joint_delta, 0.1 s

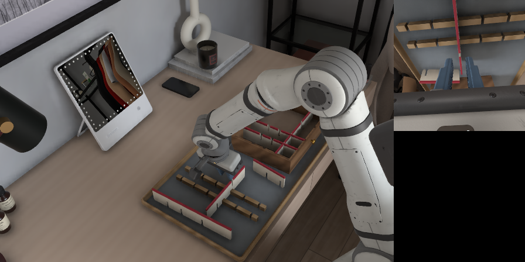R joints -22 22 117 -27 43 109, 510 108 874, 14 -29 -95, 91 41 1, 20. Torso joints 412. Camera -195 535 1779, 67 -33 -67, -49 -87 -6

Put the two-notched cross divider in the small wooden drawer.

R500516504491482512500
